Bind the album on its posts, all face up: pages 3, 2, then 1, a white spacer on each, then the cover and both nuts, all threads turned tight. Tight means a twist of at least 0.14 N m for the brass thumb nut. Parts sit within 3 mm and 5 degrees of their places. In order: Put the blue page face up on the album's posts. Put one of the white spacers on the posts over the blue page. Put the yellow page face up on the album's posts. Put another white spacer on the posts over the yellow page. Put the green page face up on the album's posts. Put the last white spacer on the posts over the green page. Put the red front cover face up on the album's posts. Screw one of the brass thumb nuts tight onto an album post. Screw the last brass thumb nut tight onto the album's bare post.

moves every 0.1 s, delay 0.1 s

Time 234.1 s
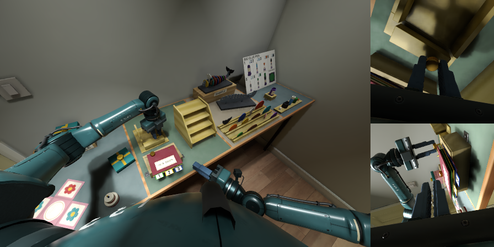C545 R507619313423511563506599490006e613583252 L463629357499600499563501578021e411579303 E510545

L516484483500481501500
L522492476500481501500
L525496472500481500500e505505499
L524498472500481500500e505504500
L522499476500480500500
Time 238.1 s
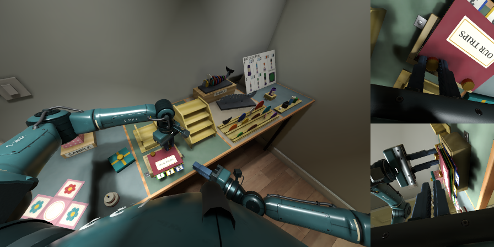C545 R507619313423511563506599490006e613583252 L480628338498600500426499432021e411565311 E510545

L501500501500556500500
L501500501500556500500
L501500501500556500500
L502500501500556499500
L502500501500555499500
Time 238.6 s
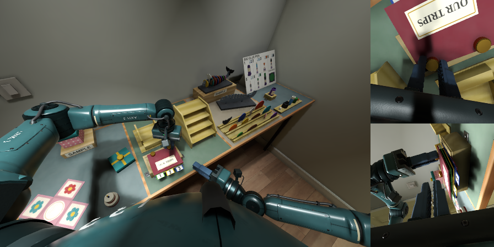C545 R507619313423511563506599490006e613583252 L480628338498600499404499527021e411561313 E510545

L502500501500547500500
L502500501500536500500
L502500501501521499500
L502500501501508499500
hold
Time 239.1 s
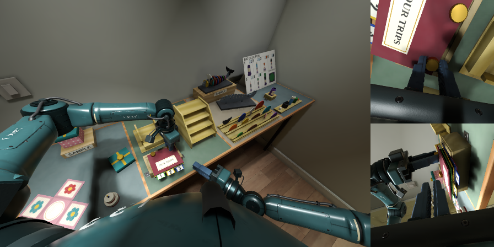C545 R507619313423511563506599490006e613583252 L480628337499600499439500579021e411558313 E510545

hold
L502500501501487500510
L502500501501473500507
L500500500500459500500
L499500500500451500500
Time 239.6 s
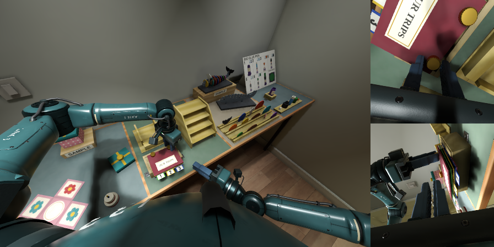C545 R507619313423511563506599490006e613583252 L480628338498600500421499562028e411559313 E510545

L499500500500447500500
L500500500501446500500
L500500500501446500500
L500500500500446500500
L499500500500446500500
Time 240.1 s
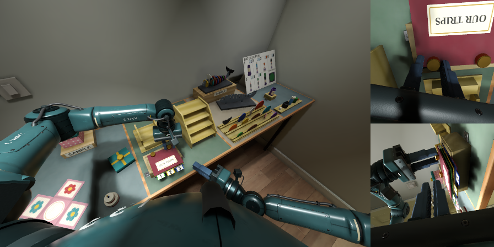C545 R507619313423511563506599490006e613583252 L480628337499600500404499471028e411563312 E510545

L500500500500446500500
L500500500500446500500
L500500500500446501500
L500500500500446501500
L500500500501446500500
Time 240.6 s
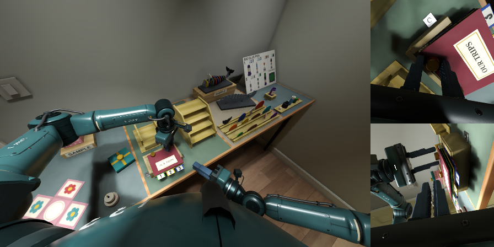C545 R507619313423511563506599490006e613583252 L480627338498600499470499405028e411567311 E510545

L499501500501446500500
L500500500500446500500
L500500500500446500500
L500500500500446500500
L500500500500446500500
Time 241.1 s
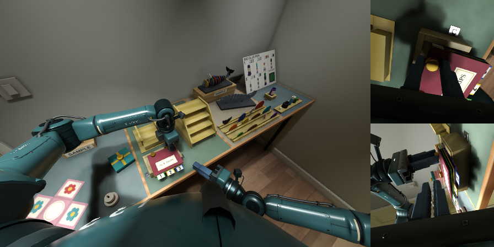C545 R507619313423511563506599490006e613583252 L480627338499600500562500422028e411571309 E510545

L500500500500446501500
L500500500501446501500
L500500500501446501500
L500500500500446500500
L500501500500446500500
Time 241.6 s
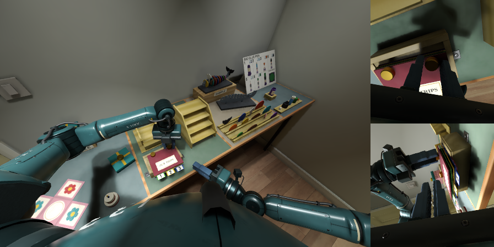C545 R507619313423511563506599490006e613583252 L480627338499600500600501507028e412576306 E510545

L500501500500447500500
L500500500500447501500
L499500500500446501500
L499500500501446501500
L500500500501446500500
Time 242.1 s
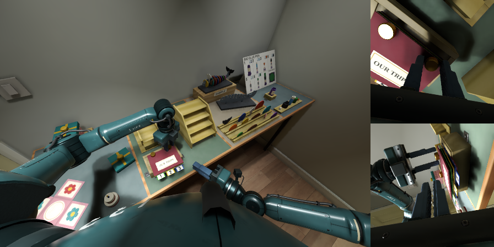C545 R507619313423511563506599490006e613583252 L480628338499600499550501587028e414582304 E510545

L500500500501448500500
L500500500500455500500
L500500500500465500500
L500500500500480500500
hold
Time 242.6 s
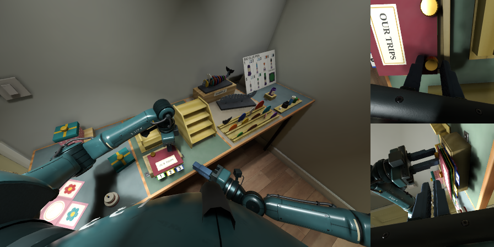C545 R507619313423511563506599490006e613583252 L480627338499600500474500597028e417587300 E510545

L500500500500499500500
hold
L500500500500502500490
L500500500500513500500
L500500500500527500500
L500500501500541500500
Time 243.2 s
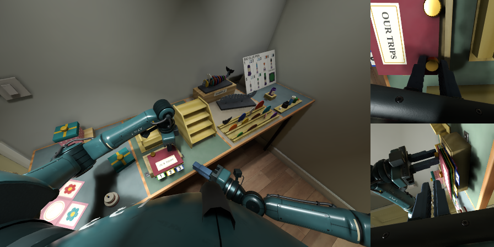C545 R507619313423511563506599490006e613583252 L480627338499600500479500598021e417588300 E510545

L500500500500550500500
L500500500500555500500
L501500500499556500500
L501499500499556500500
L501499500500556499500
